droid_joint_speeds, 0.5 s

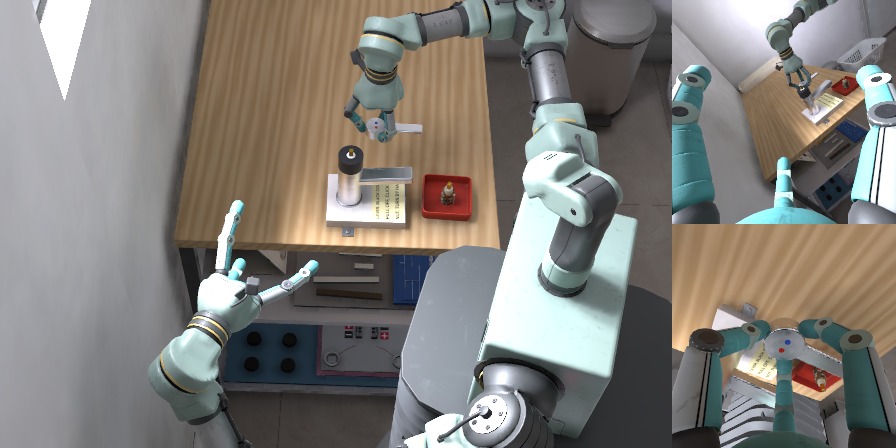R joints 112 75 -114 110 -118 103 -15, 412 -437 112, 1 0 -100, -96 -29 -1, 34, tips 0 -24 146, 22 13 146, -22 13 146. L joints 51 25 -17 104 -91 91 -152, 461 41 335, -11 -99 -7, -99 12 -2, 142, tips 0 82 147, 71 -41 147, -71 -41 147. Torso joints 308. Base. Camera 126 766 1535, 17 -55 -82, -95 -31 1

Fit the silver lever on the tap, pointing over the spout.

[0.15, -0.34, 0.22, 0.08, 0.14, 0.30, 0.27, 0.86, 0.000, 0.000, 0.000, 0.000, 0.000, 0.000, 0.000, 0.000, 0.000, 0.00, 0.00, 0.00, 0.00, 0.00, 0.00, 0.00, 0.00, 0.000, 0.000, 0.000, 0.000, 0.000, 0.000, 0.000, 0.000, 0.000, 0.000, 0.000, 0.000, 0.000]
